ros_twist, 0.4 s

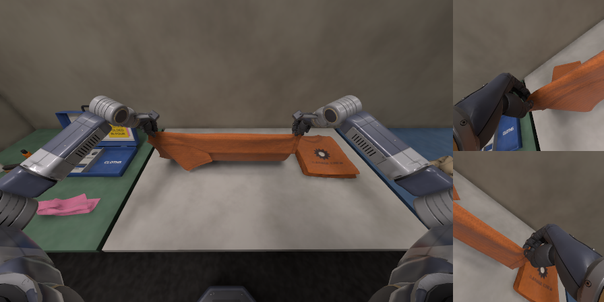R 654 -306 1063, 16 0 -99, 99 1 16, 0, tips 16 48 121, 22 59 126, 3 54 124, -13 50 122, -28 52 109. L 653 313 1063, 16 1 -99, -99 -1 -16, 1, tips 14 -44 122, 17 -60 125, 2 -58 125, -13 -54 122, -27 -54 109. Base. Head 0 42. Camera 118 0 1450, 74 0 -67, 0 -100 0

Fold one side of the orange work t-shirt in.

right_twist: {linear: {x: -0.031, y: 0.001, z: -0.026}, angular: {x: 0.00, y: 0.00, z: 0.00}}
right_gripper: {position: 0.000}
right_thumb: {thumb_x: 0.000, thumb_y: 0.000, thumb_z: 0.000}
right_index: {index_x: 0.000, index_y: 0.000, index_z: 0.000}
right_middle: {middle_x: 0.000, middle_y: 0.000, middle_z: 0.000}
right_ring: {ring_x: 0.000, ring_y: 0.000, ring_z: 0.000}
right_little: {little_x: 0.000, little_y: 0.000, little_z: 0.000}
left_twist: {linear: {x: -0.032, y: -0.001, z: -0.027}, angular: {x: 0.00, y: 0.00, z: 0.00}}
left_gripper: {position: 0.000}
left_thumb: {thumb_x: 0.000, thumb_y: 0.000, thumb_z: 0.000}
left_index: {index_x: 0.000, index_y: 0.000, index_z: 0.000}
left_middle: {middle_x: 0.000, middle_y: 0.000, middle_z: 0.000}
left_ring: {ring_x: 0.000, ring_y: 0.000, ring_z: 0.000}
left_little: {little_x: 0.000, little_y: 0.000, little_z: 0.000}
cmd_vel: {linear: {x: 0.000, y: 0.000}, angular: {z: 0.000}}
head: {pan: 0.00, tilt: 0.00}
